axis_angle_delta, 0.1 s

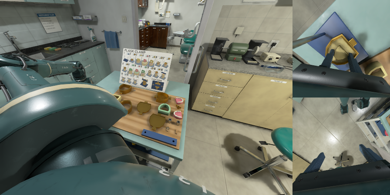R 384 -244 326, 0 0 -100, 0 100 0, 110. L 130 758 59, 1 0 -100, 94 -34 1, 44. Base. Head 50 40. Camera 83 66 515, 49 59 -65, 77 -64 0

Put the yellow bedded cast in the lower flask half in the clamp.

right position: 0.0 0.0 0.0
left position: 0.0 0.0 -0.2; rotation: 0.95 0.29 -0.12 0.1; gripper: 3.6
